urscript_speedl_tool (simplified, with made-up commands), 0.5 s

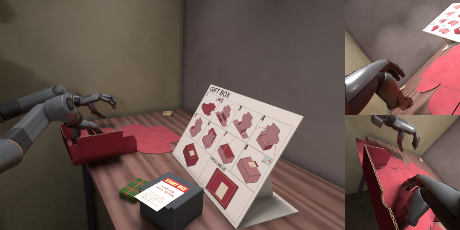R -329 412 906, 2 100 4, 43 -4 90, 96, tips 16 -14 121, 29 106 123, 6 105 125, -18 107 121. L -307 345 1171, 68 71 21, -71 70 -9, 57, tips 17 -10 123, 27 -83 125, 6 -84 125, -16 -84 121. Base. Camera 429, 0 29 96, 100 -2 0

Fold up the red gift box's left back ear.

right: speedl(in_tool([0.000, -0.002, 0.002, 0.00, 0.00, 0.00]), a=5)
right: rq_move(22)
right: set_thumb([0.003, 0.007, 0.001])
right: set_index([0.000, 0.000, 0.000])
right: set_middle([0.000, 0.004, 0.000])
right: set_ring([0.000, 0.000, 0.000])
left: speedl(in_tool([0.002, 0.000, -0.005, 0.00, 0.00, 0.00]), a=5)
left: rq_move(103)
left: set_thumb([0.000, 0.000, 0.000])
left: set_index([0.000, 0.000, 0.000])
left: set_middle([0.000, 0.000, 0.000])
left: set_ring([0.000, 0.000, 0.000])
set_base([0.000, 0.000, 0.000])
